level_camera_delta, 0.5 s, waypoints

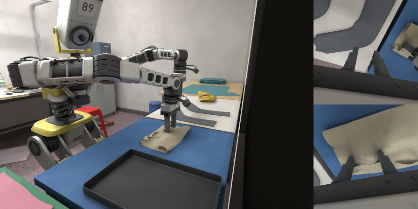R 63 300 707, 0 100 0, -50 0 -86, 56. L 124 182 889, 0 100 0, -35 0 -94, 35. Base. Camera 319, 0 26 97, 100 0 0

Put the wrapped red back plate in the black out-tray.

R500501500500500500490 L500500500 B500500500
